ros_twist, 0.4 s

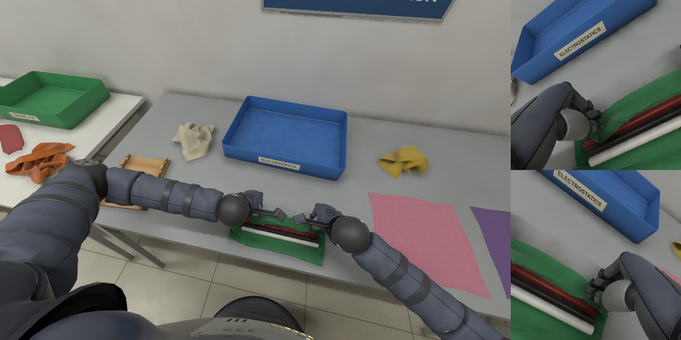R 404 -116 27, -6 13 -99, 100 -4 -7, 0, tips 15 45 124, 22 51 126, 4 47 125, -12 47 122, -28 49 109. L 412 57 28, -7 -11 -99, -100 4 7, 0, tips 14 -44 125, 21 -51 126, 4 -48 125, -13 -47 122, -28 -49 109. Base. Head 10 52. Camera 123 13 641, 61 11 -79, 17 -98 0

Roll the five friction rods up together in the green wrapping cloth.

right_twist: {linear: {x: -0.019, y: 0.000, z: 0.001}, angular: {x: 0.00, y: 0.00, z: 0.00}}
right_gripper: {position: 0.000}
right_thumb: {thumb_x: -0.004, thumb_y: -0.019, thumb_z: 0.009}
right_index: {index_x: -0.001, index_y: 0.013, index_z: 0.005}
right_middle: {middle_x: -0.001, middle_y: 0.004, middle_z: 0.004}
right_ring: {ring_x: 0.000, ring_y: 0.000, ring_z: 0.000}
right_little: {little_x: 0.000, little_y: 0.000, little_z: 0.000}
left_twist: {linear: {x: -0.019, y: 0.001, z: 0.003}, angular: {x: 0.00, y: 0.00, z: 0.00}}
left_gripper: {position: 0.000}
left_thumb: {thumb_x: 0.000, thumb_y: 0.000, thumb_z: 0.000}
left_index: {index_x: 0.000, index_y: 0.000, index_z: 0.000}
left_middle: {middle_x: 0.000, middle_y: 0.000, middle_z: 0.000}
left_ring: {ring_x: 0.000, ring_y: 0.000, ring_z: 0.000}
left_little: {little_x: 0.000, little_y: 0.000, little_z: 0.000}
cmd_vel: {linear: {x: 0.000, y: 0.000}, angular: {z: 0.000}}
head: {pan: 0.00, tilt: 0.00}
